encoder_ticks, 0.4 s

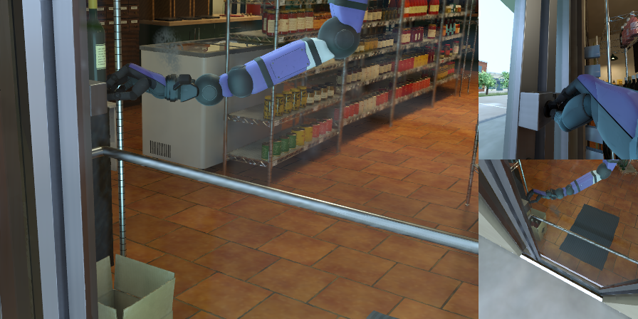R joints -42 1 73 4 18 38, 423 397 1132, 42 78 -46, 75 -1 66, 3, tips 16 41 120, 21 60 122, 4 58 123, -12 55 119, -28 57 108. Torso joints 596. Camera -626 1385 1403, 54 -79 -28, -82 -57 3
1567,2057,2880,2097,2253,2475,3,16,41,120,21,60,122,4,58,123,-12,55,119,-28,57,108,596

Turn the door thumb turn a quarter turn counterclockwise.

1581,2110,2718,2070,2506,2349,0,22,79,94,20,36,112,5,45,116,-12,55,120,-28,58,107,596
